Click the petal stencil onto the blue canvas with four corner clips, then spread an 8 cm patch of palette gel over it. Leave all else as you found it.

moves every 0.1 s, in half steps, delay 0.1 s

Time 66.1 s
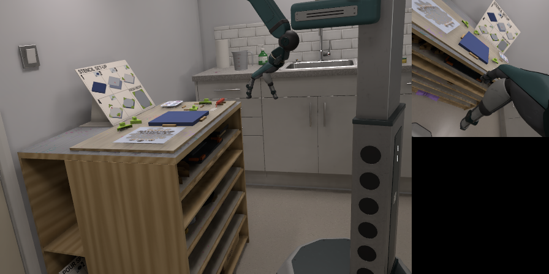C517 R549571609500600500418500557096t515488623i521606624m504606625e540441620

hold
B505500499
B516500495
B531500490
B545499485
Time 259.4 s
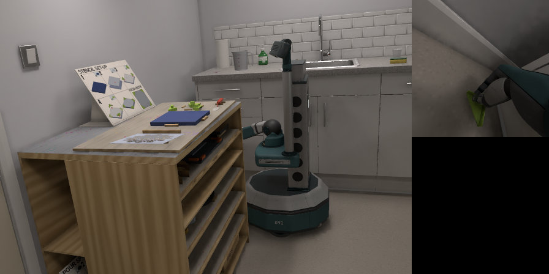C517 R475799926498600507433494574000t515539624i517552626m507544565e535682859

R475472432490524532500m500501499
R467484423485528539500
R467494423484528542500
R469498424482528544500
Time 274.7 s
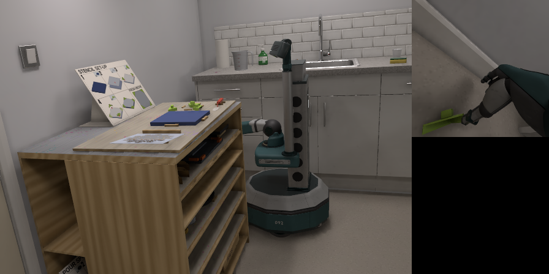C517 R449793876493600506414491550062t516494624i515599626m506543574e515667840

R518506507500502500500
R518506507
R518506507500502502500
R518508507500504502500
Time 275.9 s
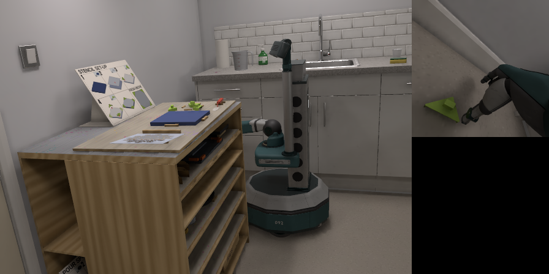C517 R459796880494600506416492554058t516497625i515597626m506543574e518666844

R510486478497496494500t499500499i500499499m500500501
R507490472497494493500t500506499i500493499
R509492472497494493500i500495498
R509492472497494494500t500508499i500493499
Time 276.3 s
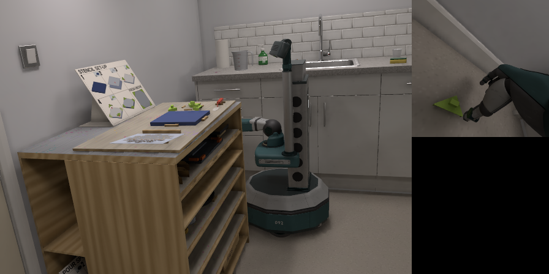C517 R462792875498600505415496552049t515502625i515589626m506543574e517660843

R507494470497494494500t500509499i500490499
R507494470497494493500t500509500i500488500
R507492472497494494500t500510500i500488500
R504496481499496496500t500510500i500488500
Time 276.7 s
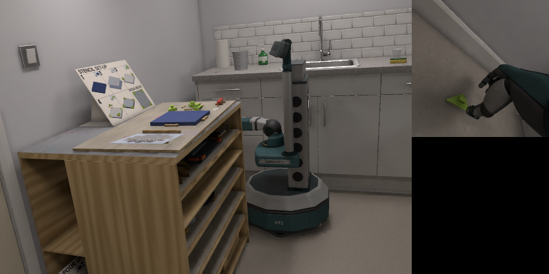C517 R463791869502600503412501548033t515513624i515578625m506544574e516656841

Rt500509500i500495500
Rt500509500i500495500
Rt500501500i500497500
Rt501504499i501491499m500500497
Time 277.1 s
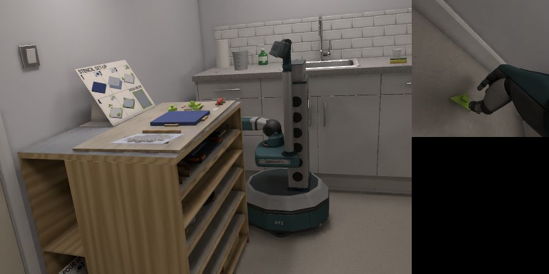C517 R464791867503600503412502547018t515523625i515569625m506543574e515655840

Rt500501500i500499500m499500500
Rt500506499i500497499m500500499
Rt500501500i499503500m500500502
hold
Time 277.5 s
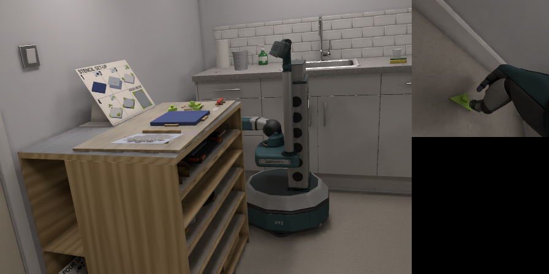C517 R464791867503600503412502547013t515526624i516565625m506543573e515655840

hold
R500516498502496498500t500502500i500499500m500500499
R500530498506490497500t500505499i500495499m500500497
R499538496507488497500t500501500i500499500m500500499
R499538496507486497500t500504499i500497499m500500499
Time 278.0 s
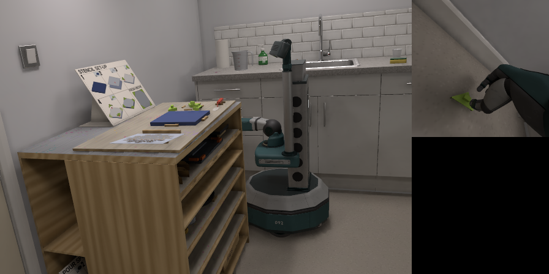C517 R464794867505600504410502544012t515528624i515565625m506543573e515658840

R499540496507486497500t500498501i500503501m500500502
R499536496508488499500t500502501i500498501
R500522498t500502501i500499501
R500506498502498500500t500505500i500496500
